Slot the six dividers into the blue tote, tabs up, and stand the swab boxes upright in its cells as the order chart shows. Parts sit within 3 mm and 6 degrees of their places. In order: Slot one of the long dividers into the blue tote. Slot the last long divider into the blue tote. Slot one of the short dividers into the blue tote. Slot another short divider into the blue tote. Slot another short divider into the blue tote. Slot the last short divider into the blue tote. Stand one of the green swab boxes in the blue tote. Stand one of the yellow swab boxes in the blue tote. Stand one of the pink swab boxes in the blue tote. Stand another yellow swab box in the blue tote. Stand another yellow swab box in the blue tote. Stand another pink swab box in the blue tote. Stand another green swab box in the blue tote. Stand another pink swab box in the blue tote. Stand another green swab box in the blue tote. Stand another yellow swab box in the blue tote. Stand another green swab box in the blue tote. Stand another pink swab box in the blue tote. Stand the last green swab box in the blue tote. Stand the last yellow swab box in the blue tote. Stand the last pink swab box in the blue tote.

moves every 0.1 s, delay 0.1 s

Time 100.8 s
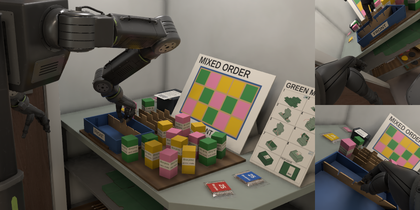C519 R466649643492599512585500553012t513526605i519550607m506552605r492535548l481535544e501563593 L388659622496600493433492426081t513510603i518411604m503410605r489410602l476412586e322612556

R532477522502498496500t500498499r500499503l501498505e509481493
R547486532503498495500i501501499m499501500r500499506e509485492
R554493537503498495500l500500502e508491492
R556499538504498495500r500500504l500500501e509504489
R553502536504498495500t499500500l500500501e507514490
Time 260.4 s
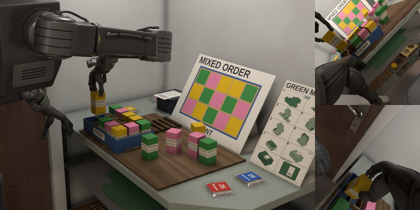C519 R442627643503600496444505583037t512514604i520564605m505564605r491535549l482534545e496568566 L408659616494600495413492452081t513510603i518411604m503410605r489410602l476412586e324612575

R499517498500501497500
R498524498e495509503
R499528499e494511503
R499530499500500499500
R500531499
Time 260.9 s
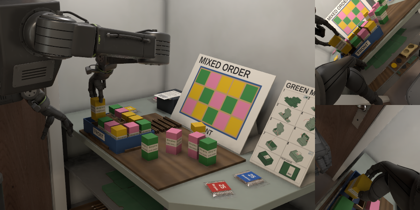C519 R441635643506600496445507583037t512514605i520564605m505564605r491535549l482534545e494572567 L408659616494600495413492452081t513510603i518411604m503410605r489410602l476412586e324611575

R500531499
R500528499501499500500
R500523499
R500517498
hold
